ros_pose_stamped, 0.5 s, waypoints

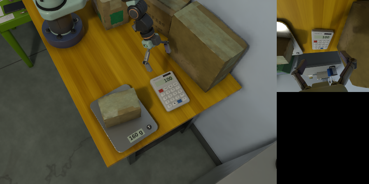R 400 223 132, 51 17 -84, -31 95 0, 92. Camera 734 -75 808, -36 23 -90, 51 86 2
pose: {position: {x: 0.4001, y: 0.2234, z: 0.1324}, orientation: {x: -0.151, y: 0.948, z: 0.043, w: 0.276}}
gripper: {position: 0.0919}

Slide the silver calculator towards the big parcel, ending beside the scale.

finished: true
